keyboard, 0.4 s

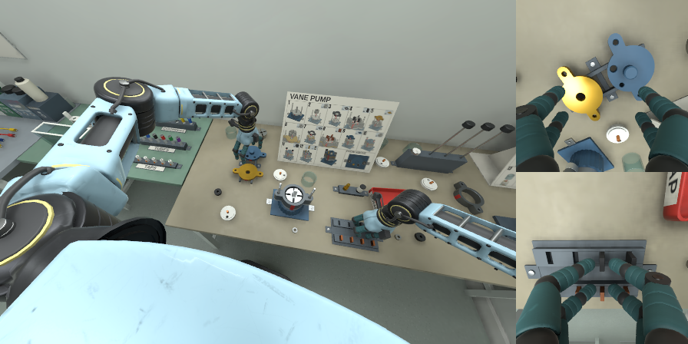R 373 625 162, 0 100 0, 99 0 -16, 15, tips 19 -16 131, 19 16 131, -19 16 131, -19 -15 131. L -40 562 469, 0 100 0, 63 0 77, 88, tips 19 52 131, 19 -52 131, -19 -53 131, -19 53 131. Base. Head 21 57. Camera 1443, 0 84 55, 100 0 0

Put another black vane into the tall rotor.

R> a1 r1 w1 x8 thumb 0 4 0 index 0 -5 0 middle 0 -4 0 ring 0 4 0 L> x1
